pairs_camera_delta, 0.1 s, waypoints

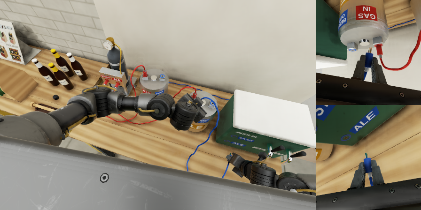R 364 269 722, -4 6 100, 79 62 0, 15. L 177 -10 651, 45 -22 86, -66 -74 16, 15. Base. Camera 1600, 0 -51 -86

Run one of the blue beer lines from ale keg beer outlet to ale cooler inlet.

R: position x=-8 y=-20 z=+13 rotation rx=+9.3 ry=+0.6 rz=-13.0 grip=-15 | L: position x=+81 y=-25 z=+5 rotation rx=-3.0 ry=+7.7 rz=-13.4 grip=-15 | base forward=+0 left=+0 turn_left=+0.0
